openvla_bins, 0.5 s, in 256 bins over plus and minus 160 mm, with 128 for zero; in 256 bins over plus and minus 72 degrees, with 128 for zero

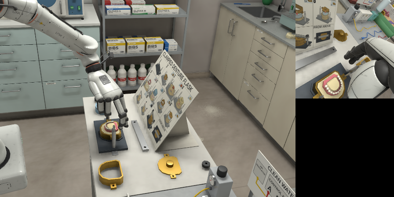R -149 70 1246, -5 86 51, 68 40 -61, 136, tips 21 -16 175, 32 147 178, 9 143 179, -14 57 93, -31 56 85. Base. Camera 824, 6 -85 -52

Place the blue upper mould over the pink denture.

126 121 131 128 125 126 232 128 140 129 128 121 129 128 121 128 128 128 128 128 128 128 128 128 128
